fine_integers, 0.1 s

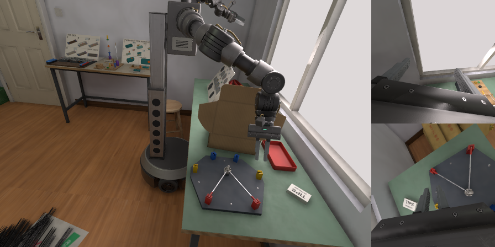R 378 -809 941, -1 -49 -87, -94 31 -16, 18. L 508 349 1338, 93 -17 -34, -25 -95 -21, 110. Base. Camera 67 -1347 1395, 3 85 -52, 100 1 7
37829,-80947,94070,15809,-22932,5886,1790,50758,34870,133809,-24978,5072,-17961,11000,0,0,0

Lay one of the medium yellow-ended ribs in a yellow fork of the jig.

42785,-80781,98467,17081,-22334,6937,1790,50727,34916,133815,-24979,5071,-17968,11000,-2,-1,-1
